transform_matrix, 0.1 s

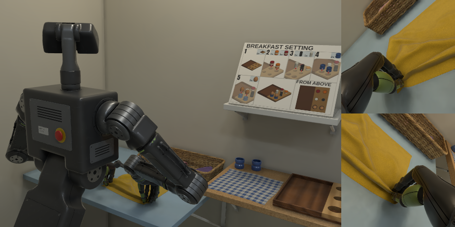R 341 -67 16, 0 1 -100, 100 0 0, 0, tips 15 38 125, 21 52 126, 5 52 125, -12 47 122, -28 49 109. L 366 178 15, -1 0 -100, -100 4 1, 0, tips 13 -39 125, 20 -51 126, 4 -51 125, -13 -47 122, -28 -49 109. Base. Camera -708 -872 707, 81 53 -23, 55 -83 2
right matrix: -0.004 1.000 -0.004 0.341 1.000 0.004 0.009 -0.067 0.009 -0.004 -1.000 0.016; gripper: 0.000; thumb: 0.015 0.038 0.125; index: 0.021 0.052 0.126; middle: 0.005 0.052 0.125; ring: -0.012 0.047 0.122; little: -0.028 0.049 0.109
left matrix: -0.044 -0.999 -0.011 0.366 -0.999 0.044 0.001 0.178 0.000 0.011 -1.000 0.015; gripper: 0.000; thumb: 0.013 -0.039 0.125; index: 0.020 -0.051 0.126; middle: 0.004 -0.051 0.125; ring: -0.013 -0.047 0.122; little: -0.028 -0.049 0.109
base: 0.000 0.000 0.000

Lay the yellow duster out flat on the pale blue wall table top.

right matrix: -0.004 1.000 -0.005 0.341 1.000 0.004 0.007 -0.068 0.007 -0.005 -1.000 0.013; thumb: 0.020 0.077 0.105; index: 0.019 0.031 0.116; middle: 0.005 0.041 0.120; ring: -0.012 0.048 0.122; little: -0.028 0.050 0.109
left matrix: -0.043 -0.999 -0.016 0.365 -0.999 0.043 0.002 0.179 -0.001 0.016 -1.000 0.012; thumb: 0.020 -0.077 0.105; index: 0.019 -0.029 0.115; middle: 0.005 -0.041 0.120; ring: -0.013 -0.048 0.122; little: -0.028 -0.050 0.109
